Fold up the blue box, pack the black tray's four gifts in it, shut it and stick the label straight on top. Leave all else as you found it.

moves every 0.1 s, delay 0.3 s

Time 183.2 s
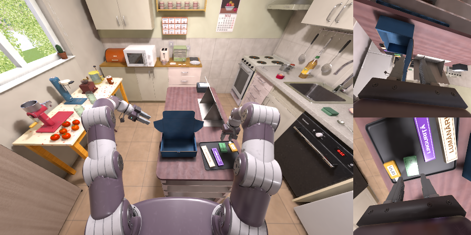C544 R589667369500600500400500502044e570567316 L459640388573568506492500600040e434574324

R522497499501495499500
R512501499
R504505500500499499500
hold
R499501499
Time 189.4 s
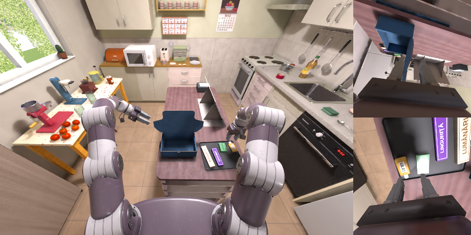C544 R596667369501600501400501496044e574569316 L459640388573568506492500600040e434574323

R496506499
R500504499500500500500
hold
R500499499
hold
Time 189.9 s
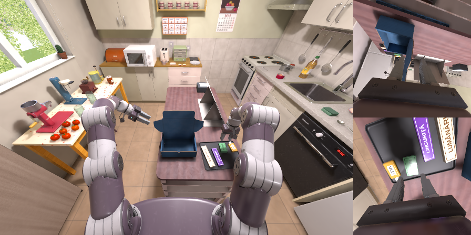C544 R588667369500600500400500503044e569567316 L459640388573568506492500600040e434574324

R502499499
R509498499500498500500
R517497499500496500500
R526496499501494500500
R531496499501493499500
R530496499501493499500
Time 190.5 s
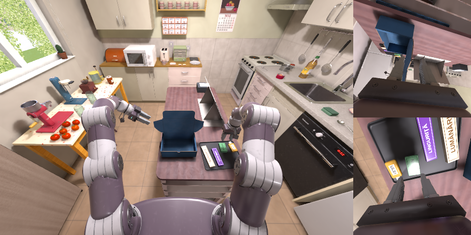C544 R590667369500600500400500501044e570568316 L459640388573568506492500600040e434574323

R523497499501494499500
R512501499
R504505499
R500504499
hold
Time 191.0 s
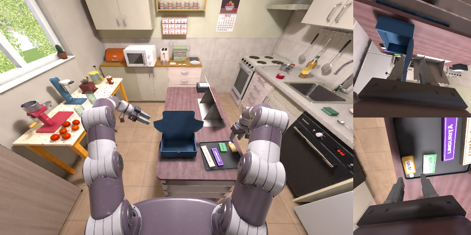C544 R604666369500600501401501489044e577570316 L459640388573568506492500600040e434574324

hold
hold
R492498498500502500500
R482497499500504501500
R473496499499506501500
R468495498499507500500
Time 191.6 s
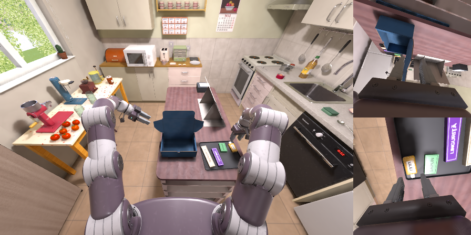C544 R604667369501600501401501489044e578571316 L459640388573568506492500600040e434574323

R470495499499507500500
R476497499499506501500
R487502499
R496506499
hold
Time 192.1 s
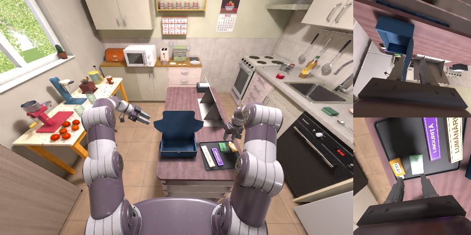C544 R591666369501600500400501500044e571567316 L459640388573568506492500600040e434574323

hold
hold
hold
R508498499501498500500
R518498499501496500500
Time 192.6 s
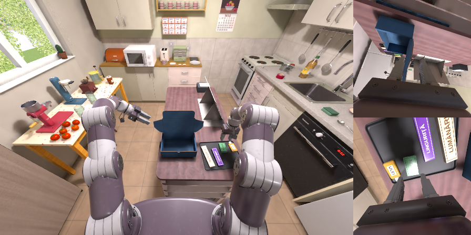C544 R588667369500600499400500503044e569568316 L459640388573568506492500600040e434574323

R527497498501494499500
R531495498501492499500
R529495499501493499500
R523497499501495500500
R512502499500497500500
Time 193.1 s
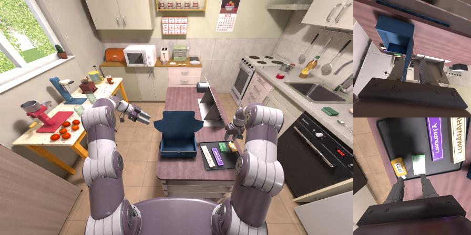C544 R596667369500600501400500496044e573568316 L459640388573568506492500600040e434574323

R504506499
R500504499500500499500
hold
hold
hold
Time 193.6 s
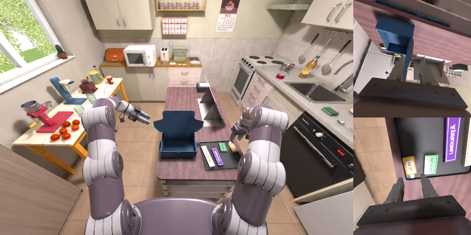C544 R604667369500600501401500489044e578571316 L459640388573568506492500600040e434574323

R492498499500502500500
R483497499500504500500
R473495499500506500500
R468495499499508501500
R470495500499507501500
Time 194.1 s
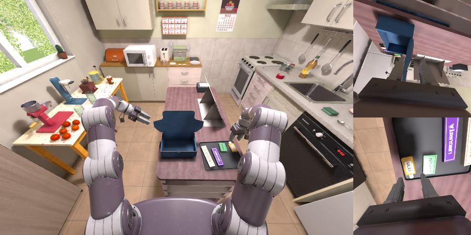C544 R602667369501600501400501491044e577571316 L459640388573568506492500600040e434574323

R477497499499505501500
R487501499500503501500
R496506499
hold
R501501499500500500500
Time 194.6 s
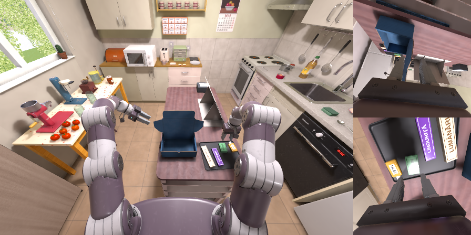C544 R588666369500600500400500502044e570567316 L459640388573568506492500600040e434574323

hold
hold
R508498498500498500500
R517497499500496500500
R526496499501494499500
R532496499501492499500
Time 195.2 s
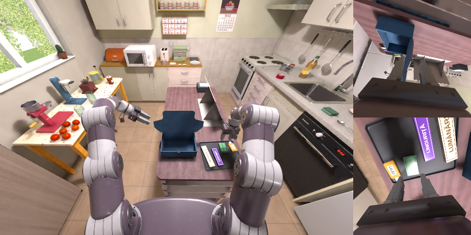C544 R588667369500600500400500503044e569568316 L459640388573568506492500600040e434574323

R530496499501493499500
R523497499501495500500
R512501499
R503505499500499499500
R500504499
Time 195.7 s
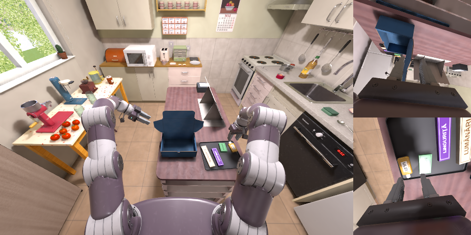C544 R601666369500600501400500492044e576570316 L459640388573568506492500600040e434574323

hold
hold
R491498499500502500500
R482497499500504501500
R473496499500506501500
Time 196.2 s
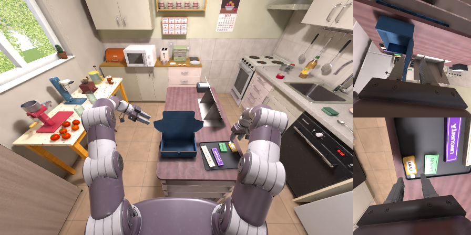C544 R604667369501600501401501489044e578571316 L459640388573568506492500600040e434574323

R469495498499507500500
R471495498499507500500
R477497498499505501500
R487502499500503501500
R496506499
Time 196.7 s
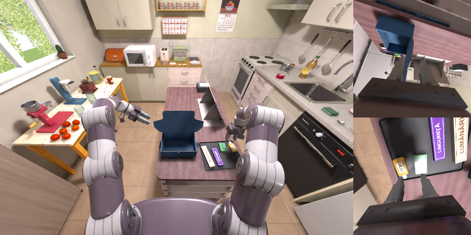C544 R594666369501600500400501497044e572568316 L459640388573568506492500600040e434574323

R500505499
hold
hold
hold
R508497499500498500500
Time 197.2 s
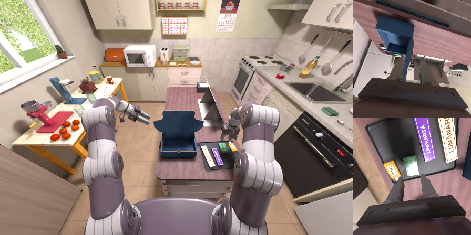C544 R588668369500600500400500503044e569568316 L459640388573568506492500600040e434574323

R517496499500496500500
R526496499501494500500
R531495499501492499500
R529495498501493499500
R522497499501494499500
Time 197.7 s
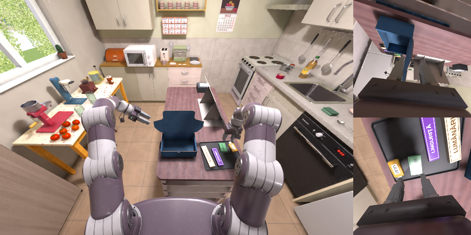C544 R593667369500600500400500499044e571568316 L459640388573568506492500600040e434574323

R512502499
R504505499
R500504499
R499501499
hold
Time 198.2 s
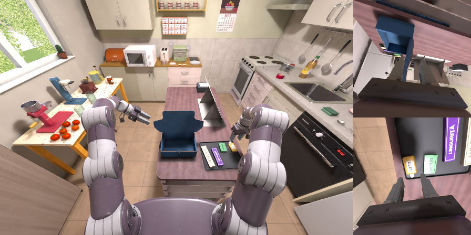C544 R604667369501600501401501489044e577570315 L459640388573568506492500600040e434574324

hold
R492498499500502500500
R482497499500504500500
R473495499499506501500
R469494499499508501500
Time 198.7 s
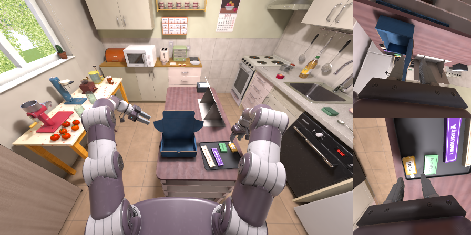C544 R604667368501600501401501489044e578571316 L459640388573568506492500600040e434574324

R471496499499507501500
R477497499499505501500
R487502499500503500500
R496506499
hold
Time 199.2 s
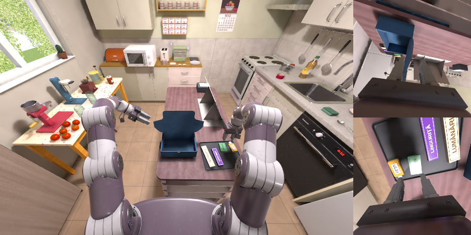C544 R590666369500600500400500501044e571567316 L459640388573568506492500600040e434574324

hold
R500499499
hold
R501499499
R508498499500498500500
R517497499500496500500
R526497499501494500500
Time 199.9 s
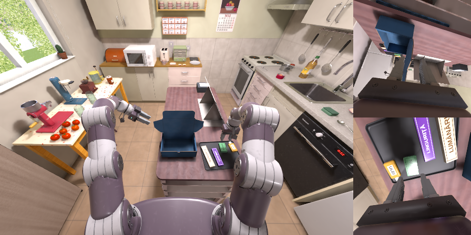C544 R588667369500600500400500503044e569567316 L459640388573568506492500600040e434574323

R531496499501493500500
R529496499501493499500
R523497499501495499500
R513501500501497499500
R504505499
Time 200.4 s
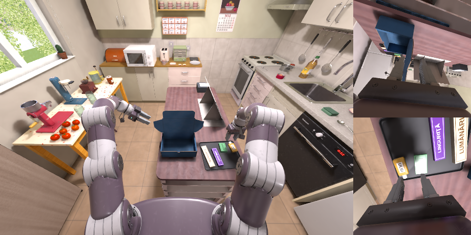C544 R598666369500600501400500494044e574569316 L459640388573568506492500600040e434574323

R500505499
hold
hold
hold
R491497498500502500500
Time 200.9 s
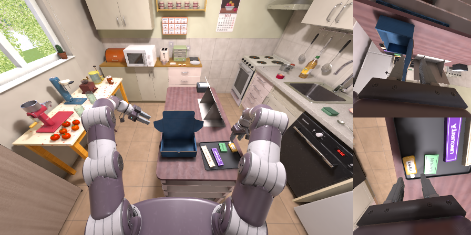C544 R604668369501600501401501489044e578571316 L459640388573568506492500600040e434574323

R482496498499504501500
R473496499499506501500
R469495499499508500500
R471495499499507500500
R477496499500505501500
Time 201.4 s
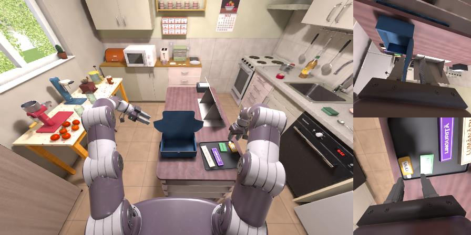C544 R599667369500600501400500493044e576570316 L459640388573568506492500600040e434574324

R487502498500503501500
R496505499
R500504499
hold
hold
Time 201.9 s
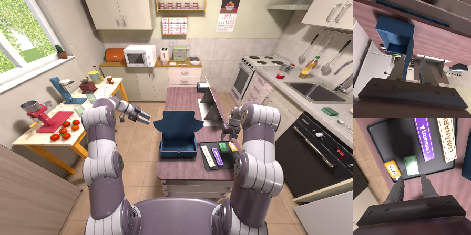C544 R588666369500600500400500503044e569567316 L459640388573568506492500600040e434574324

hold
R508499499500498500500
R517498499500496500500
R526496499501494500500
R531495499501493499500
R529496499501493499500
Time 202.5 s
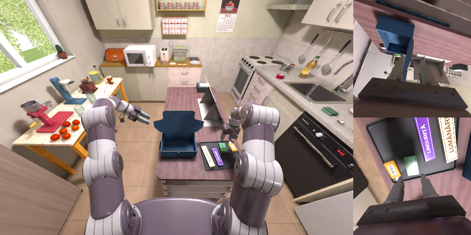C544 R589667369500600500400500502044e570568316 L459640388573568506492500600040e434574324

R523498498501494499500
R513501499
R504505499
R499504499
R499501499
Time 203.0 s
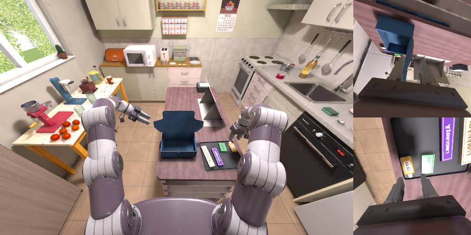C544 R603666369500600501401500490044e577570315 L459640388573568506492500600040e434574323

hold
hold
R492498499500502500500
R482497499500504501500
R473496499499506501500
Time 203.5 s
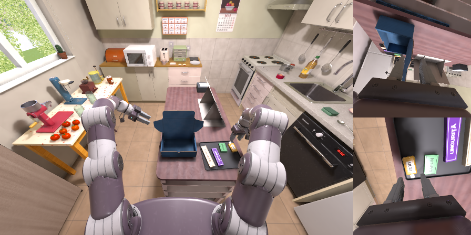C544 R604668369501600501401501489044e578571316 L459640388573568506492500600040e434574323

R468495499499507500500
R470495499499507500500
R477496500499506501500
R488502499
R496506499
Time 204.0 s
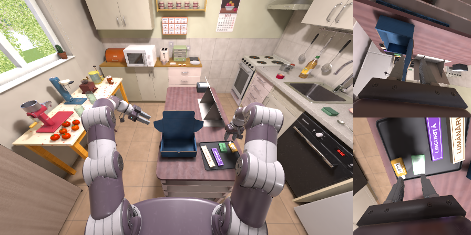C544 R592666369501600500400501499044e572568316 L459640388573568506492500600040e434574323

hold
hold
hold
R508498499501498500500
R518497499501496500500
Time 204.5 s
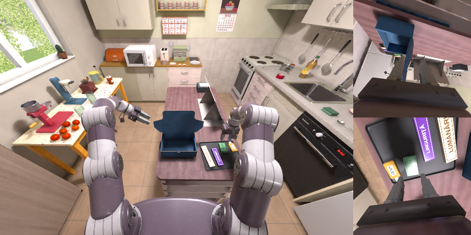C544 R588667369500600499400500503044e569568316 L459640388573568506492500600040e434574323

R527496499501494499500
R531496499501492499500
R529496499501493499500
R522497498501495500500
R512501499501497500500
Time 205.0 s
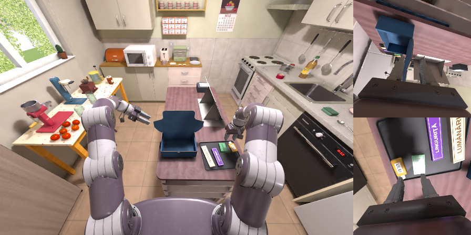C544 R596666369500600501400500496044e573569316 L459640388573568506492500600040e434574323

R504505499
R500504499500500499500
hold
hold
hold
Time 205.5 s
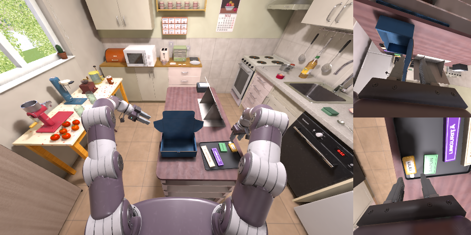C544 R604667369500600502401500489044e578571315 L459640388573568506492500600040e434574324

R492498499500502500500
R483497499499504500500
R474496499499506500500
R469495499499508501500
R471496499499507501500
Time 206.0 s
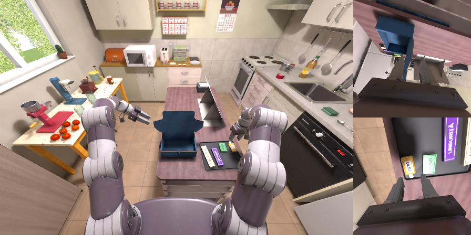C544 R602667369501600501400501491044e577571316 L459640388573568506492500600040e434574324

R477497499500505501500
R487502498500503501500
R496505499
R500504499
R501501499
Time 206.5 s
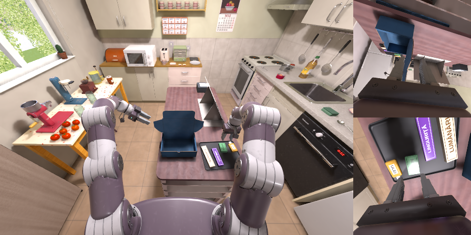C544 R588666369500600500400500502044e570567316 L459640388573568506492500600040e434574323

hold
hold
R508498499500498500500
R517497499501496499500
R526496499501494499500
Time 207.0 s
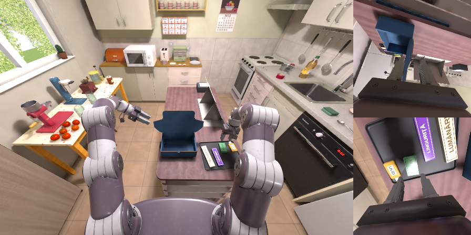C544 R588667369500600500400500503044e569568316 L459640388573568506492500600040e434574323

R531495499501493499500
R529496499501493500500
R522497498501494500500
R512501499
R504505499500499499500
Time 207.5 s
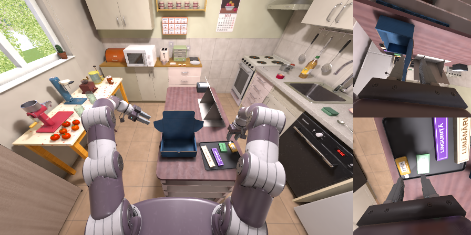C544 R600666369500600501400500493044e574569315 L459640388573568506492500600040e434574323

hold
R499501499
hold
hold
R492498499500502500500
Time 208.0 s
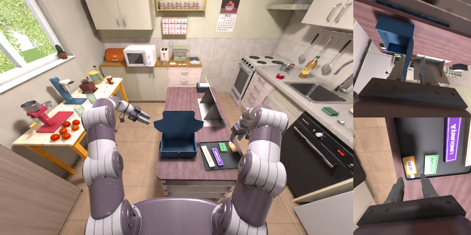C544 R604667369501600501401501489044e578571316 L459640388573568506492500600040e434574323

R483497499500504500500
R473496499499506500500
R468495499499508501500
R470495500499507501500
R477496499500505501500
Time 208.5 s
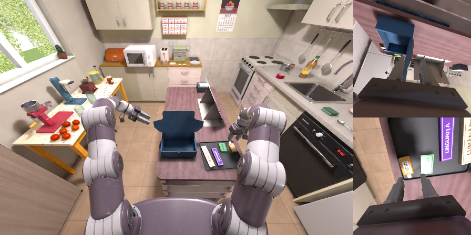C544 R599667369501600501400501493044e576570316 L459640388573568506492500600040e434574323

R487502499500503501500e495497504 Le499502501
R496506499
R500505499
hold
hold
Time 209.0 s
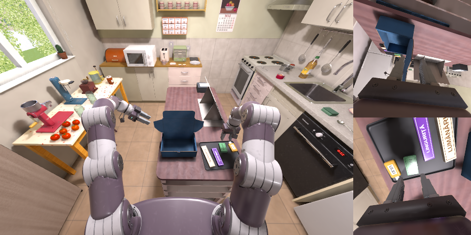C544 R588667369500600500400500503044e569567316 L459640388573568506492500600040e434574324

hold
R508498499500498500500
R517497499500496499500
R527496499501494499500
R531495498501492500500
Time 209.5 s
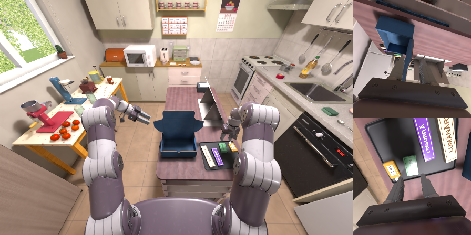C544 R588667369500600500400500502044e570567317 L459640388573568506492500600040e434574324

R529495498501493500500
R523497498501494499500
R513502499
R503506499
hold
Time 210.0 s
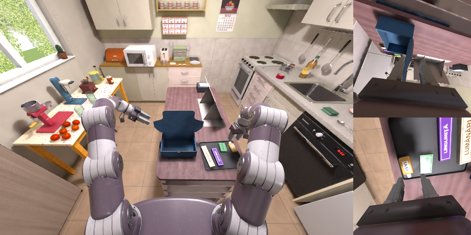C544 R602666369500600501400500491044e576569316 L459640388573568506492500600040e434574323

hold
R500499499
hold
R499499499
R492498499500502500500
R483497499500504500500
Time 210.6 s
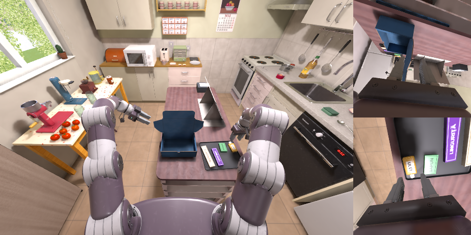C544 R604667369501600501401501489044e578570316 L459640388573568506492500600040e434574324

R473496499499506500500
R468495499499508501500
R471495499499507501500
R477497499499505501500
R487502499500503501500
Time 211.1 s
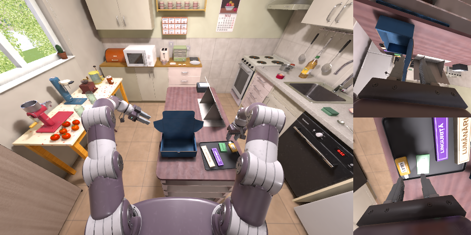C544 R596666369501600501400501496044e574568316 L459640388573568506492500600040e434574323

R496506499
hold
R501501499500500500500
hold
hold
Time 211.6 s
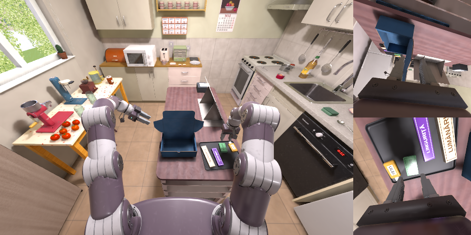C544 R588667369500600500400500503044e569567316 L459640388573568506492500600040e434574323

R508498499500498500500
R517497499500496500500
R526496499501494500500
R531496498501492499500
R530496498501493499500
R523497499501495499500
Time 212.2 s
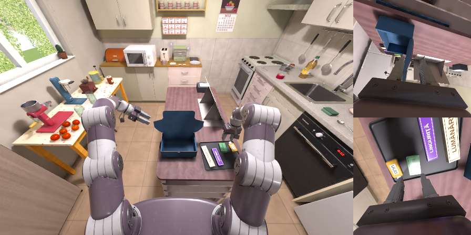C544 R592667369500600500400500500044e572568316 L459640388573568506492500600040e434574323

R512501499
R504505499
R500504499500499500500
hold
hold
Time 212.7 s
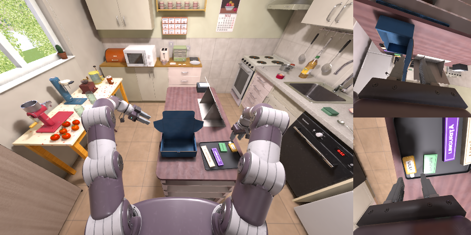C544 R604666369500600501401501490044e578570316 L459640388573568506492500600040e434574324

R492498498500502500500
R482497498500504500500
R473496499499506500500
R468495499499507500500
R470495499499507501500
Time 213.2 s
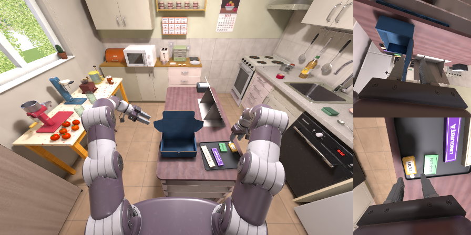C544 R603667368500600501401500490044e577570316 L459640388573568506492500600040e434574323

R476497498500505501500
R487502498
R496505499
R500504500
hold
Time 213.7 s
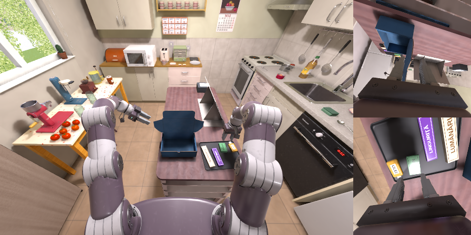C544 R589666369500600500400500501044e570566316 L459640388573568506492500600040e434574323

R500499499500501500500
hold
R500499499500500500500
R502499499
R509498499500498500500
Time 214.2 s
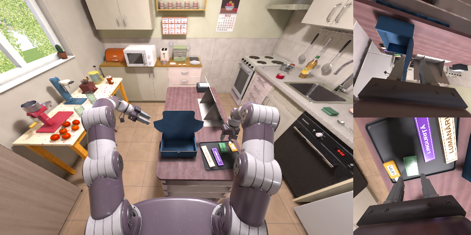C544 R588668369500600500400500502044e569567316 L459640388573568506492500600040e434574323

R517497499500496500500
R526496498501495500500
R531496498501494499500
R529496499501494499500
R523497499501495499500
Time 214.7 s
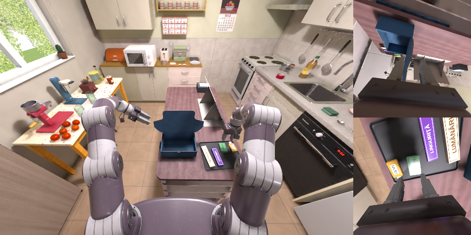C544 R592667369500600500400500499044e571568316 L459640388573568506492500600040e434574323

R512501499
R504505499
R500504499
R499501499500500500500
hold
